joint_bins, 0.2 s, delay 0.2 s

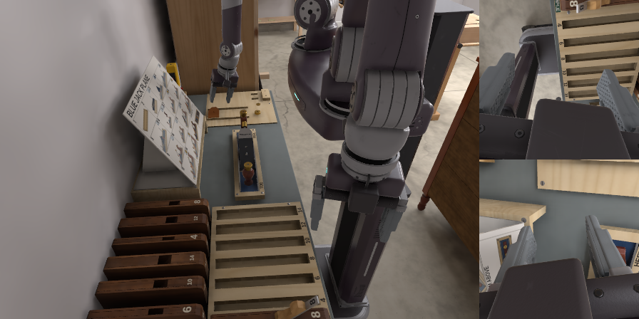R joints 30 26 60 89 3 -13 44, 368 -370 144, 26 -16 -95, -95 -24 -22, 57. L joints 75 3 29 124 1 25 -2, 130 443 323, 0 -1 -100, 96 -28 1, 94. Torso joints 937. Base. Camera 296 759 716, 1 -79 -62, -100 3 -5

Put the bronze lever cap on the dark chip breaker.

133 169 77 138 127 137 130 155 128 124 137 123 128 128 128 255 130 128 128 128
